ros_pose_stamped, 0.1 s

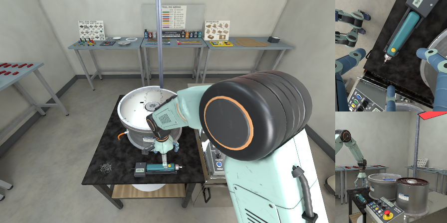R 393 212 127, -3 -10 -99, 100 1 -3, 104, tips 0 -60 147, 52 30 147, -52 30 147. Base. Head -1 43. Camera 58 209 737, 74 -1 -68, -2 -100 0
pose: {position: {x: 0.3933, y: 0.2123, z: 0.1273}, orientation: {x: 0.704, y: 0.709, z: -0.045, w: 0.022}}
gripper: {position: 0.1036}
thumb: {thumb_x: 0.0000, thumb_y: -0.0597, thumb_z: 0.1467}
index: {index_x: 0.0519, index_y: 0.0298, index_z: 0.1467}
middle: {middle_x: -0.0518, middle_y: 0.0298, middle_z: 0.1470}
base: {forward: 0.0000, left: 0.0000, turn_left: 0.000}
head: {pan: -0.016, tilt: 0.743}

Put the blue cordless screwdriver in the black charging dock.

finished: true
